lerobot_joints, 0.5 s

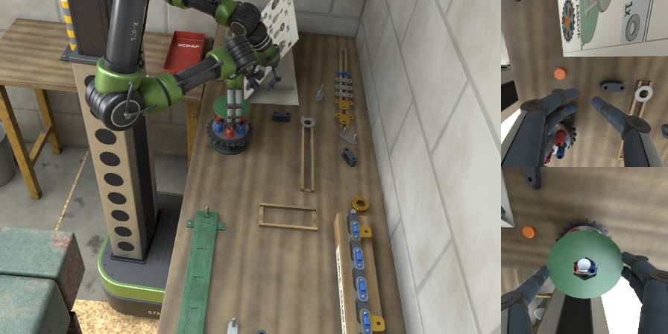R joints -45 -24 120 35 -76 119, 225 11 970, 0 0 -100, 24 -97 0, 100, tips 0 -58 145, 12 59 147, -12 59 147. L joints -22 -34 122 -19 -51 -150, 302 161 943, 0 0 -100, 100 1 0, 19, tips 0 19 146, 12 -17 146, -12 -17 146. Torso joints 808. Base. Camera 341 -1113 1894, -2 69 -72, 99 12 8
{"right_j1.pos": -45.1, "right_j2.pos": -23.5, "right_j3.pos": 120.2, "right_j4.pos": 34.6, "right_j5.pos": -76.0, "right_j6.pos": 119.0, "right_grip.pos": 79, "right_thumb_x.pos": 0.0, "right_thumb_y.pos": -58.0, "right_thumb_z.pos": 145.1, "right_index_x.pos": 11.5, "right_index_y.pos": 58.8, "right_index_z.pos": 146.8, "right_middle_x.pos": -11.5, "right_middle_y.pos": 59.2, "right_middle_z.pos": 146.8, "left_j1.pos": -22.3, "left_j2.pos": -33.9, "left_j3.pos": 121.6, "left_j4.pos": -18.9, "left_j5.pos": -51.4, "left_j6.pos": -150.0, "left_grip.pos": 15, "left_thumb_x.pos": 0.0, "left_thumb_y.pos": 18.7, "left_thumb_z.pos": 145.8, "left_index_x.pos": 11.5, "left_index_y.pos": -17.2, "left_index_z.pos": 146.5, "left_middle_x.pos": -11.5, "left_middle_y.pos": -16.8, "left_middle_z.pos": 146.4, "t1.pos": 808.2, "forward.pos": 0.0, "left.pos": 0.0, "turn_left.pos": 0.0}

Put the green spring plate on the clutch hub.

{"right_j1.pos": -46.7, "right_j2.pos": -23.2, "right_j3.pos": 116.1, "right_j4.pos": 33.8, "right_j5.pos": -72.1, "right_j6.pos": 118.1, "right_grip.pos": 67, "right_thumb_x.pos": 0.0, "right_thumb_y.pos": -33.3, "right_thumb_z.pos": 145.2, "right_index_x.pos": 11.5, "right_index_y.pos": 38.4, "right_index_z.pos": 147.8, "right_middle_x.pos": -11.5, "right_middle_y.pos": 38.7, "right_middle_z.pos": 147.8, "left_j1.pos": -22.3, "left_j2.pos": -33.9, "left_j3.pos": 121.6, "left_j4.pos": -18.9, "left_j5.pos": -51.4, "left_j6.pos": -150.0, "left_grip.pos": 15, "left_thumb_x.pos": 0.0, "left_thumb_y.pos": 18.6, "left_thumb_z.pos": 145.8, "left_index_x.pos": 11.5, "left_index_y.pos": -16.8, "left_index_z.pos": 146.4, "left_middle_x.pos": -11.5, "left_middle_y.pos": -16.2, "left_middle_z.pos": 146.3, "t1.pos": 808.4, "forward.pos": 0.0, "left.pos": 0.1, "turn_left.pos": 0.0}
